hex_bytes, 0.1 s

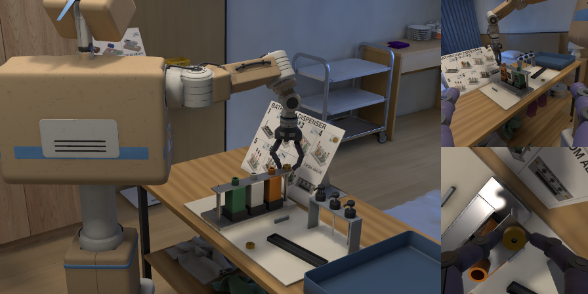R 228 805 1824, 0 100 -1, 96 0 -26, 34, tips 0 -25 146, 0 25 147. L -489 623 1802, 99 7 -15, -16 7 -99, 126, tips 0 75 146, 0 -74 147. Base. Camera 1784, 0 37 93, 100 0 0

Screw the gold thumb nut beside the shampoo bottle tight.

800800800800800800BE08008148008007E7800800800800800800800000800800800800800800800800800
